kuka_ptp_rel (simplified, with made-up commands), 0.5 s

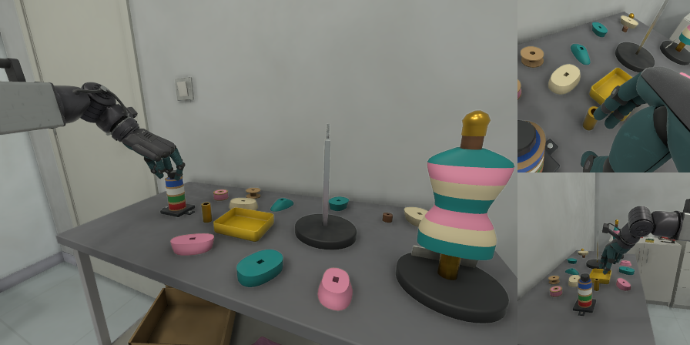R joints -18 94 94 -36 -74 94, 711 111 942, 29 14 -95, 42 -91 -1, 36, tips 15 22 122, 24 73 123, 6 73 123, -9 31 78, -19 33 70. Torso joints 587. Base. Camera 337 -430 1094, 80 54 -25, 55 -83 -4

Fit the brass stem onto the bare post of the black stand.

PTP_REL {A1 3.04, A2 -3.83, A3 31.8, A4 -5.27, A5 -4.34, A6 18.92}
GRIP(36.5)
